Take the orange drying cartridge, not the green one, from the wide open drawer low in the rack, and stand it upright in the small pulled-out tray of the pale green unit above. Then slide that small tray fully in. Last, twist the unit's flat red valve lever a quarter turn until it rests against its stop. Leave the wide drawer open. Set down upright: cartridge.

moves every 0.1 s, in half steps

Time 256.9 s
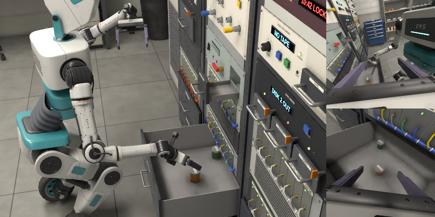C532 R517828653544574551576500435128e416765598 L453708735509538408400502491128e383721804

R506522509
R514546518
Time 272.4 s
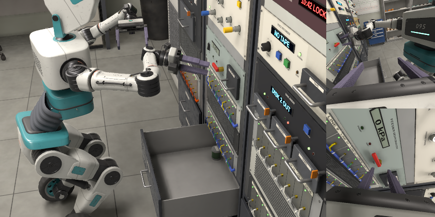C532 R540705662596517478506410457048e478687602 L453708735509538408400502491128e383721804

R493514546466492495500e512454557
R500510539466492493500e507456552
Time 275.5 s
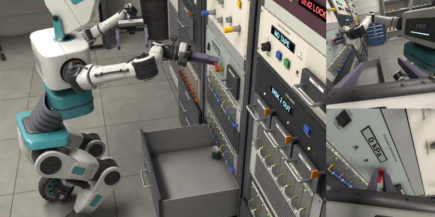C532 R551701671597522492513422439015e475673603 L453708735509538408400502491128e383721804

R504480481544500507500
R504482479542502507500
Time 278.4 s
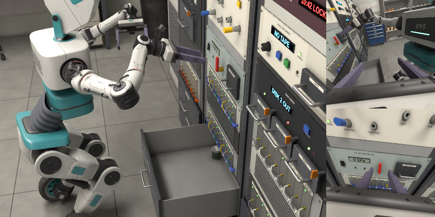C532 R533690659592534519519504402055e458683574 L453708735509538408400502491128e383721804

hold
hold
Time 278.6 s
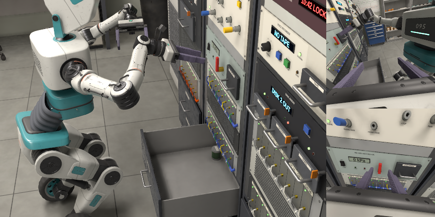C532 R533690659592534519519504402055e458683574 L453708735509538408400502491128e383721804

hold
hold
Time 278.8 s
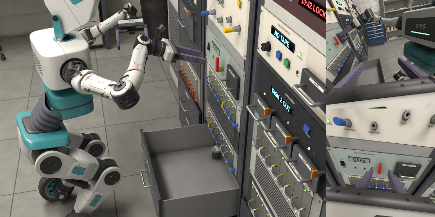C532 R533690659592534519519504402055e458683574 L453708735509538408400502491128e383721804

hold
hold
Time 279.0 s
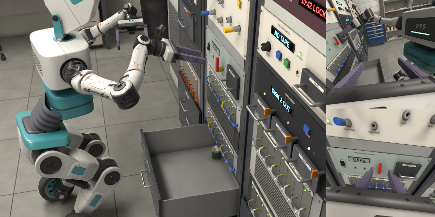C532 R533690659592534519519504402055e458683574 L453708735509538408400502491128e383721804

done
